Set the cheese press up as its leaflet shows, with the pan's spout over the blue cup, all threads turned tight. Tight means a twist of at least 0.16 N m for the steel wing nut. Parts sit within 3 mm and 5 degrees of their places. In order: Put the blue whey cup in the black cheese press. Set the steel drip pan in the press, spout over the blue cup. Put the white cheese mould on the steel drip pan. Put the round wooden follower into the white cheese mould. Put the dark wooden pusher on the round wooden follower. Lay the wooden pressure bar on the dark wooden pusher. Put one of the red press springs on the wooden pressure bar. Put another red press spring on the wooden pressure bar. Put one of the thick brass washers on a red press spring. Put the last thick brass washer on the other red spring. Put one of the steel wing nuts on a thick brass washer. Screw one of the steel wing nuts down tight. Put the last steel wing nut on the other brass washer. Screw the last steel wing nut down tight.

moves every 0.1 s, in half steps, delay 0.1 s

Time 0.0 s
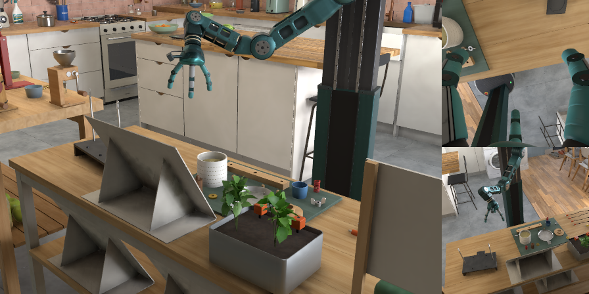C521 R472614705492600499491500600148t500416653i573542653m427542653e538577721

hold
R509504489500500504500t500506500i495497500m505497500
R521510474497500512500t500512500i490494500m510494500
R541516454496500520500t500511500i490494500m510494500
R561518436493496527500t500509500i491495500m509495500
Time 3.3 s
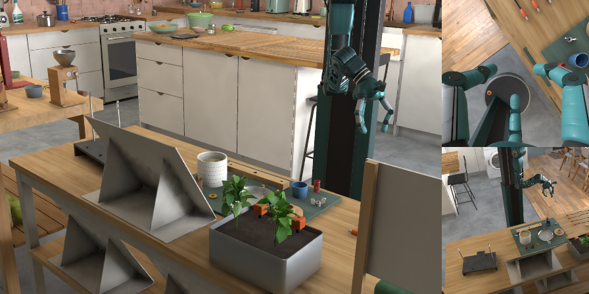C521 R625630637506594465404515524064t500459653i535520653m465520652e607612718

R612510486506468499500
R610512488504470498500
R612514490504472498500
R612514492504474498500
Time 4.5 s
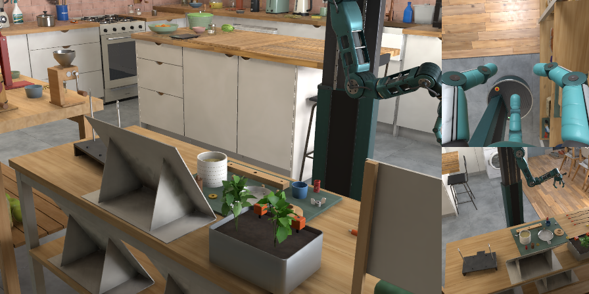C521 R695642635520596479405514473064t500459653i535520653m465520652e627606692

R581528509500486498500
R558524506500492498500
R534514504498496498500
hold
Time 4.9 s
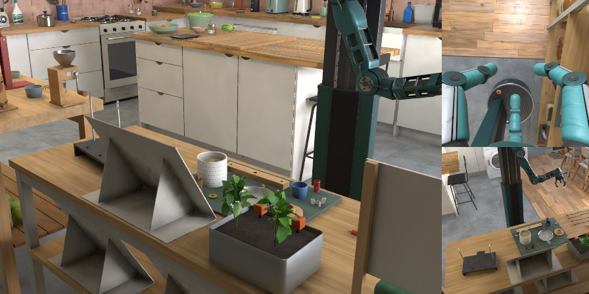C521 R708647637522596481407514466064t500459653i535520653m465520652e634603689

R502500498
R498500498500500500500
hold
B500500499
B500500495
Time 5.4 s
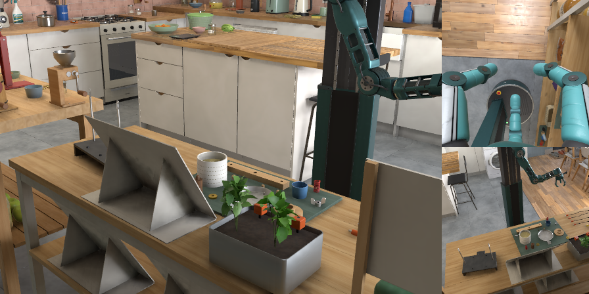C521 R708647637522596481407514466064t500459653i535520653m465520652e634603689

B500500488
B500500482
B500500476
B500500471
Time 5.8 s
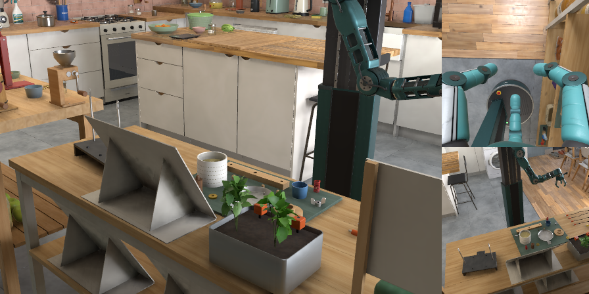C521 R705647634521596480406514469064t500459653i535520653m465520652e632603688

R498500498 B500500466
B500500461
B500500455
B500500450
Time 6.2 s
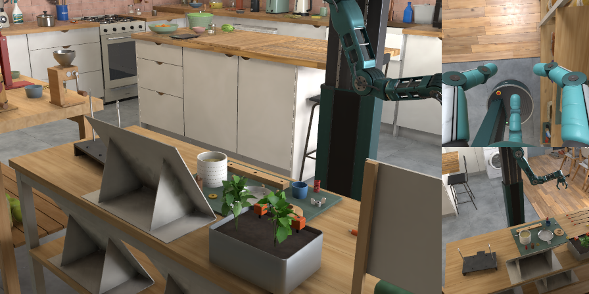C521 R694647625519596478403514479064t500459653i535520653m465520652e626603687

B500500445
B500500441
B500500437
B500500433
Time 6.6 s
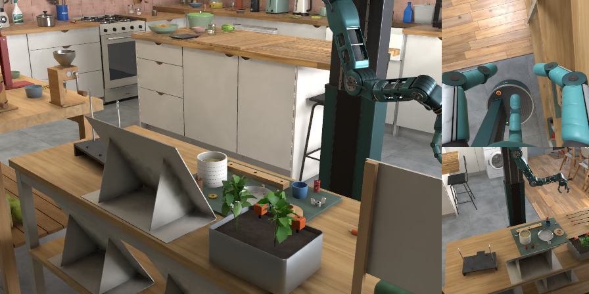C521 R674647614515596475401514495064t500459653i535520653m465520652e618603686

R498500500 B500500429
B500500426
B500500423
B500500420
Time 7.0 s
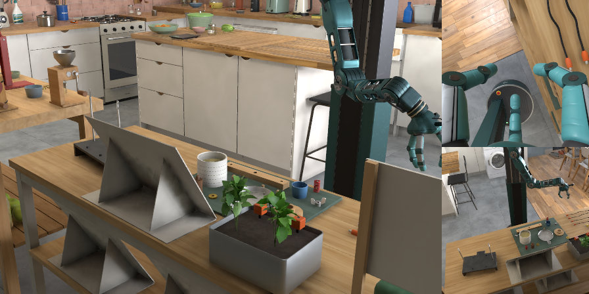C521 R648647604510596472402514516064t500459653i535520653m465520652e608603687

B500500417
B500500416
B500500413
B500500413
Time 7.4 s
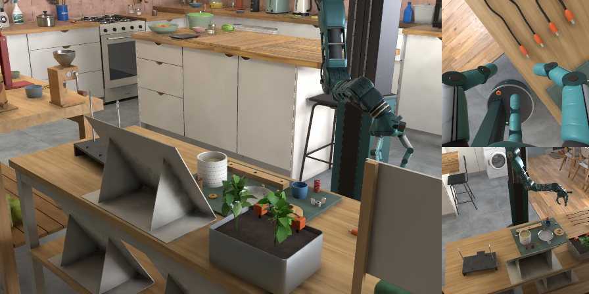C521 R615647601503596471409514539064t500459653i535520653m465520652e596603690

B500500411
B500500411
B500500410
B500500411
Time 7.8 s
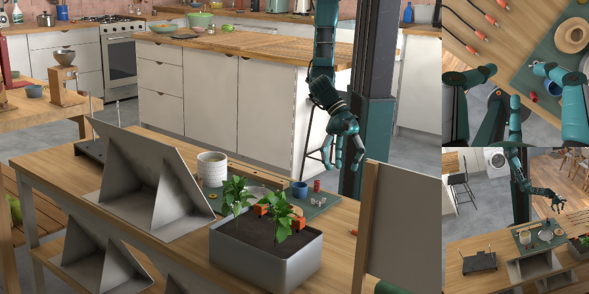C521 R581647605495596471422514561064t500459653i535520653m465520652e585603697

B500500411
B500500412
B500500413
B500500415
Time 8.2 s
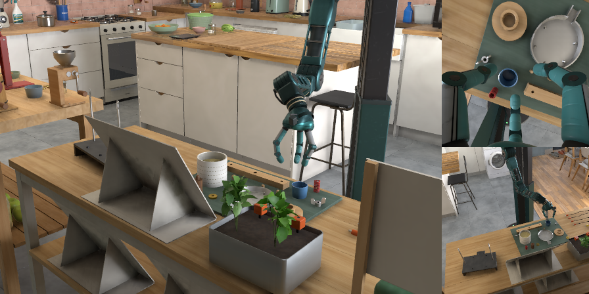C521 R549647619488596474441514579064t500459653i535520653m465520652e577603706

B500500418
B500500420
B500500422
B500500426
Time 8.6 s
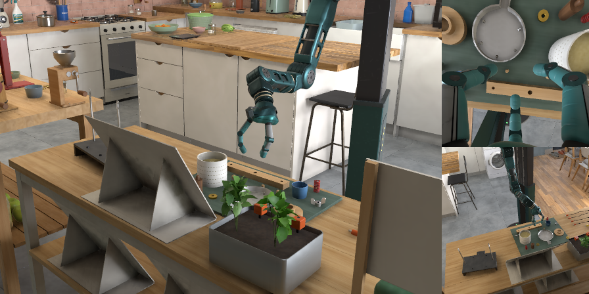C521 R523647638482596477461514591064t500459653i535520653m465520652e571603717

B500500430
B500500433
B500500437
B500500441
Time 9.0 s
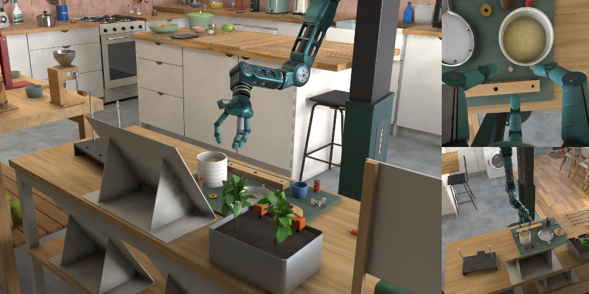C521 R506647659478596481481514597064t500459653i535520653m465520652e569603726

B500500446
B500500450
R502500498 B500500456
B500500461
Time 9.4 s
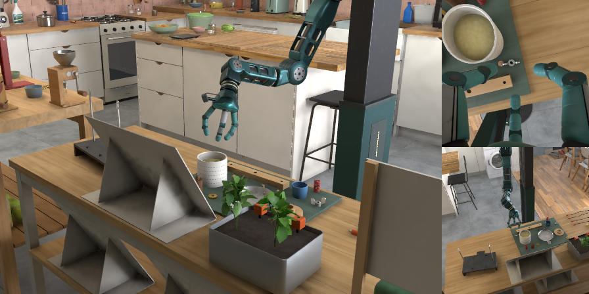C521 R495647678475596485496514599064t500459653i535520653m465520652e568603733

B500500466
B500500471
B500500477
B500500483
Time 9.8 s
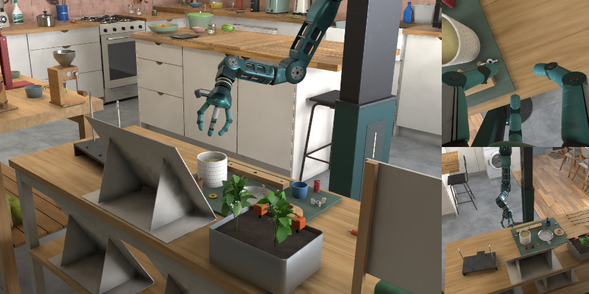C521 R491647689474596487505514599064t500459653i535520653m465520652e568603737

R500500498 B500500489
B500500495
B501500501
B503500509
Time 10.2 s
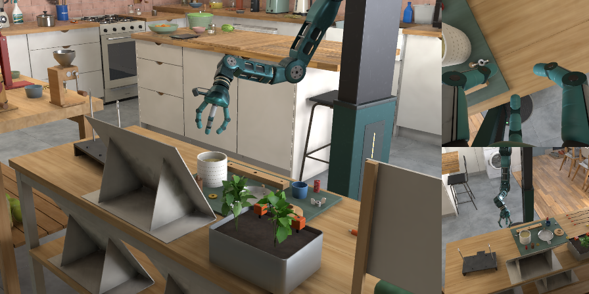C521 R489647692473596488508514599064t500459653i535520653m465520652e568603738

B506500519
B509500529
R500500500 B512500537
B514501544
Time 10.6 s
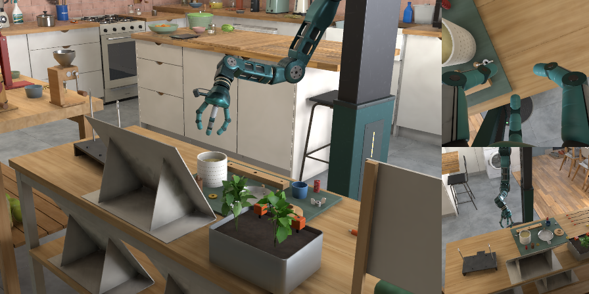C521 R491647687474596487502514599064t500459653i535520653m465520652e566603737

B517501551
R500500498 B519501558
B522501564
B523501570
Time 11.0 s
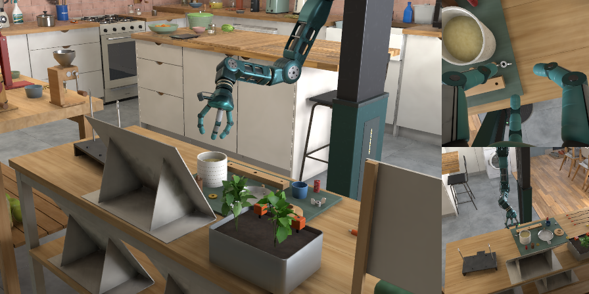C521 R495647673476596483487514598064t500459653i535520653m465520652e561603735

R498500500500498500500 B525502575
B526502578
B527502581
B528502582
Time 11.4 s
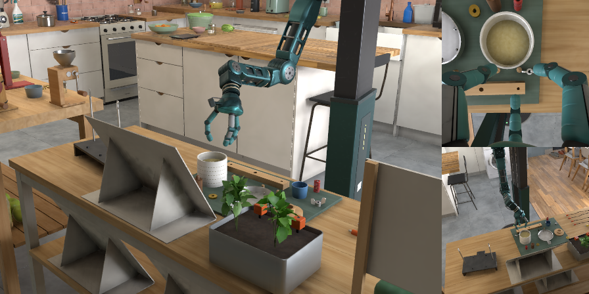C521 R504647656481596478465514592064t500459653i535520653m465520652e555603730

B528502585
B528502585
B528502585
B528502583
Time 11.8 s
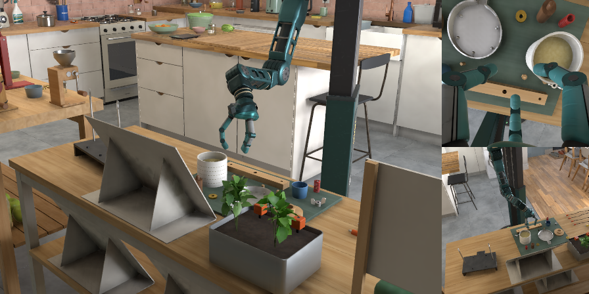C521 R519647639487596474443514581064t500459653i535520653m465520652e550603724

B527502581
B526502578
B525502574
B523502568
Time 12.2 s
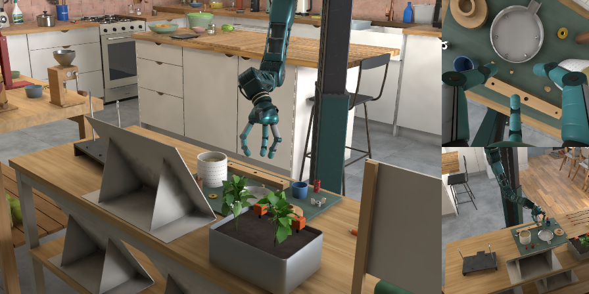C521 R536647627493596472426514565064t500459653i535520653m465520652e547603717

B521502562
B518502555
B516501548
B514501540
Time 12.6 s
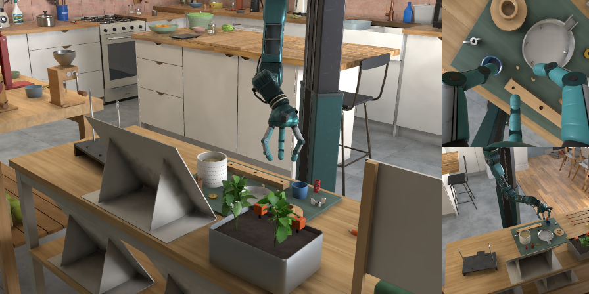C521 R551647621499596471415514551064t500459653i535520653m465520652e545603711

R500500502 B511501533
B508501525
B506501517
R498498500500502500500 B503501508
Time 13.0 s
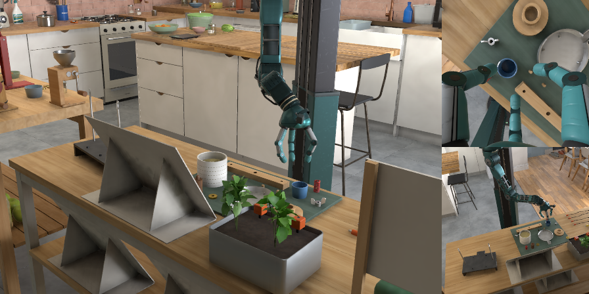C521 R558647619501596471411514543064t500459653i535520653m465520652e545603709

hold
hold
hold
R504482500496500500500 B500500500
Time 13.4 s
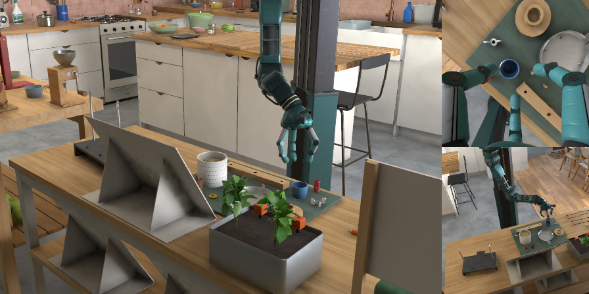C521 R559647619501596471411514543064t500459653i535520653m465520652e545603709

R506464499492498499500
R508454499482498498500
R510452501474498497500
R510452503468496496500
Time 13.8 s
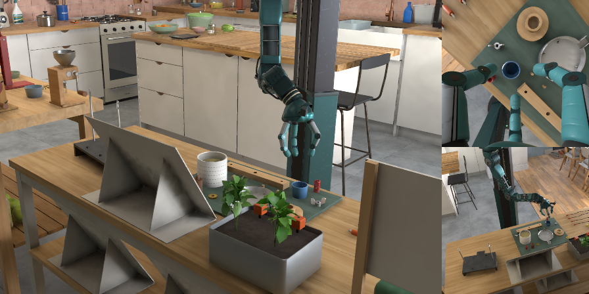C521 R560640618502593462411519541064t500459653i535520653m465520652e545605713

R510448499468496496500
R513438495482496498500
R515428490498496500500
R514434485514496502500
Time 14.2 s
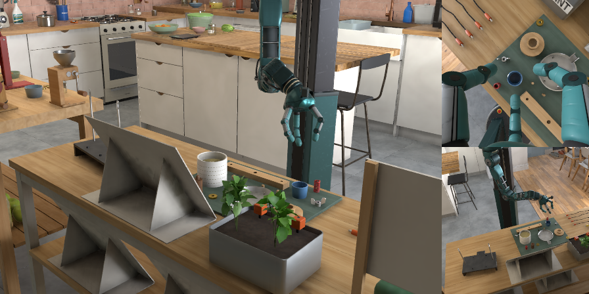C521 R563627618505585447410527535064t500459653i535520653m465520652e545605714

R512446485528498503500
R510450485532498504500
R508448487530498503500
R503454488522500504500
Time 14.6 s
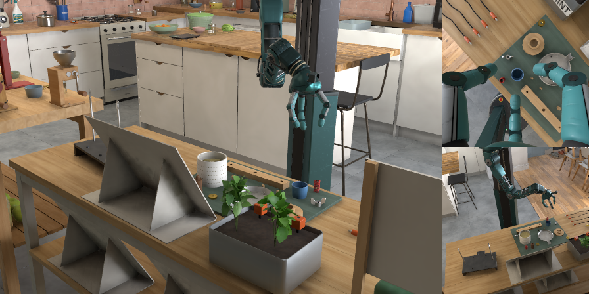C521 R565616615504593463409519537064t500459653i535520653m465520652e546596698

R503462492512500501500
R502476496
hold
hold
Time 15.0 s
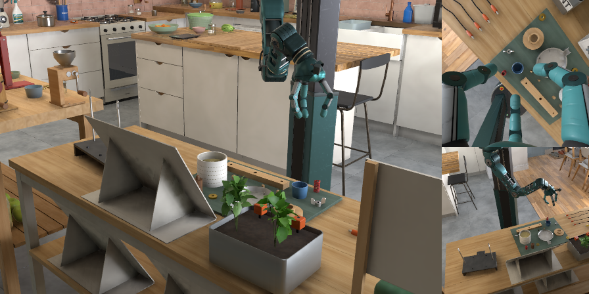C521 R565609614503596471409515538064t500459653i535520653m465520652e547592693

hold
R500504500
R500512500e500510500
R500522500e500522498
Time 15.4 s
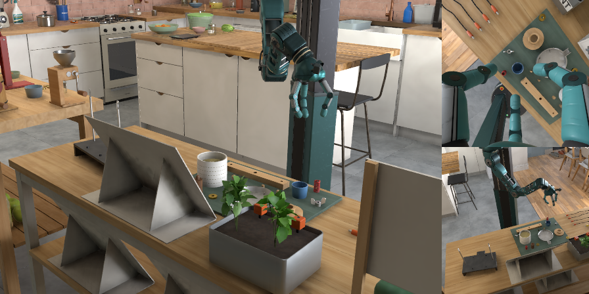C521 R565610613504596471409515538064t500459653i535520653m465520652e547593693

R500532500e500534498
R498542500e500540500
R498552500e500544504
R500552500e502544504
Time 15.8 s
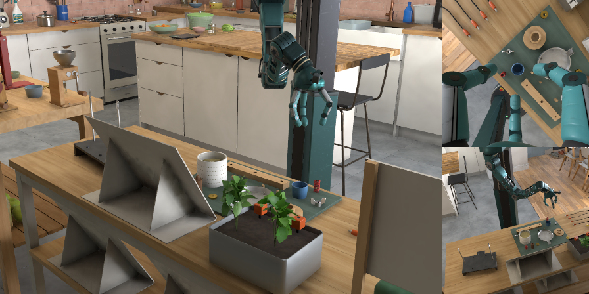C521 R565619614504596471409515538064t500459653i535520653m465520652e547601693

R500544500e502542502
R500536500e500540498
R500538500e500542498
R500540500e500542498
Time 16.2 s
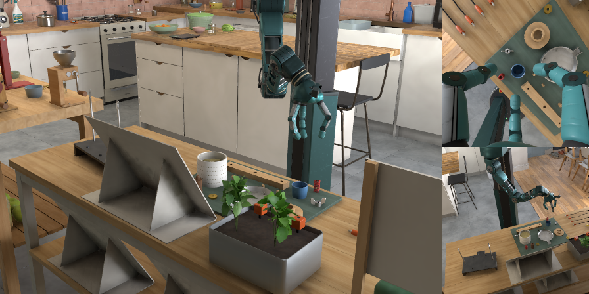C521 R565628613504596471409515538064t500459653i535520653m465520652e547610693

R500544500e502542500
R500540500e502542500
R500542500e500542500
R500542500e500542500
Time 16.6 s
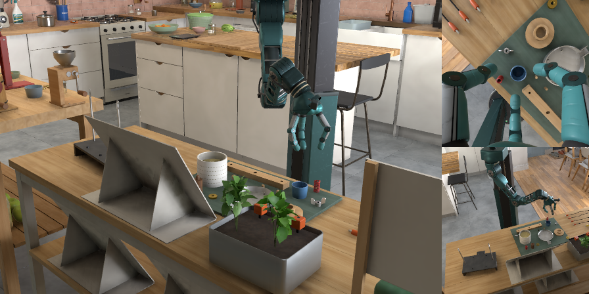C521 R565637613504596471409515538064t500459653i535520653m465520652e547619693

R500542502e500542500
R500540502e500542500
R500540500e500540498
R500540500e500540498
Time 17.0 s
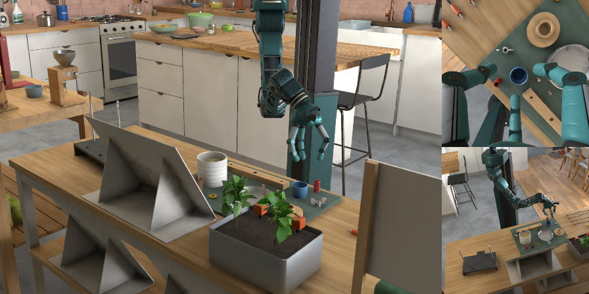C521 R565646614504596471409515538064t500459653i535520653m465520652e547628693

R500540500e500540498
R500542500e500542500
R500540500e500540498
R500532500e500538496
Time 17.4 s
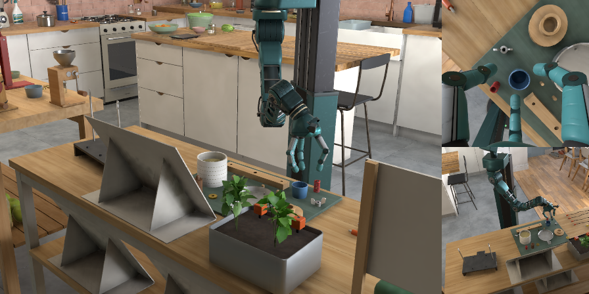C521 R565655613504596471409515538064t500459653i535520653m465520652e547637693

R500520500e501528494
hold
hold
hold
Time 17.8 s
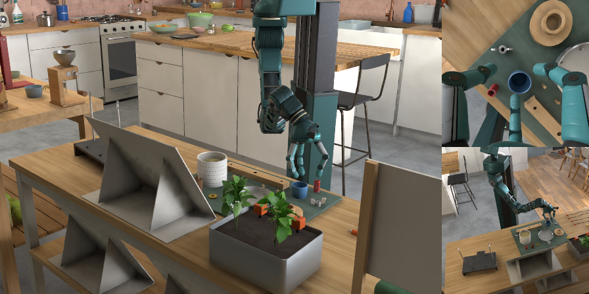C521 R565657613504596471409515538064t500459653i535520653m465520652e547640693

hold
hold
R495512509
R490522519
R487530525
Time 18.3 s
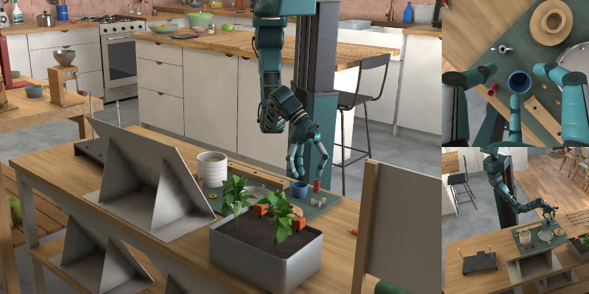C521 R565659615504596471409515538064t500459653i535520653m465520652e546642695

R487534523
R490542513
R495544506
R498540502
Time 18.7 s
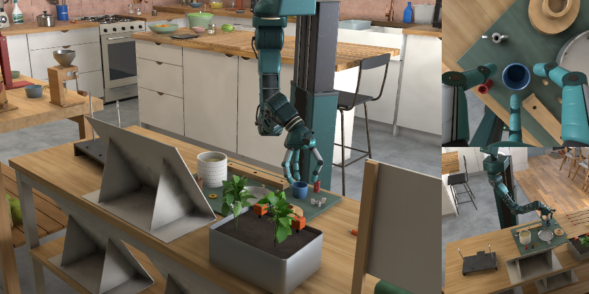C521 R563666618504596471409515538064t500459653i535520653m465520652e545646700

R500528500
R500514500
hold
hold
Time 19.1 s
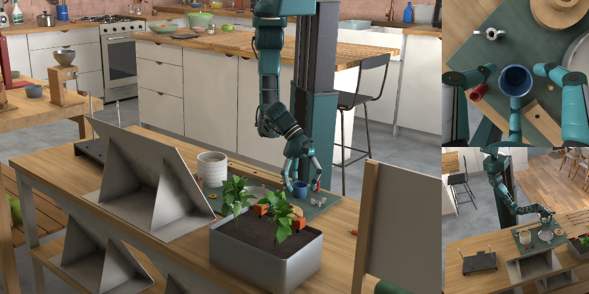C521 R562671618504596471409515538064t500459653i535520653m465520652e545647702

Rt500503500i497499500m502499500
Rt500506500i496497500m504498500
hold
Rt500506500i496497500m504498500
Rt500506500i496497500m504498500
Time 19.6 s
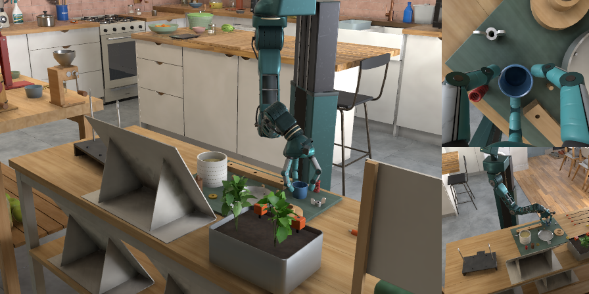C521 R562671618504596471409515538054t500466653i531518653m469518652e545647702

Rt500506500i496497500m504498500
Rt500501500i499500500m504498500
Rm504498500
Rt500504499i496498499m503498499
Rt500509498i491495498m506497498
